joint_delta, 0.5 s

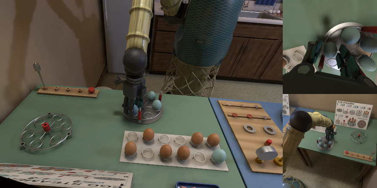R joints 132 5 10 93 -17 -41 118, 811 -174 49, 0 0 -100, -98 20 0, 53. Torso joints 532. Base. Camera 1285 32 541, -73 -27 -62, -39 92 6

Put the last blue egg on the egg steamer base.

R523481520471516450496500
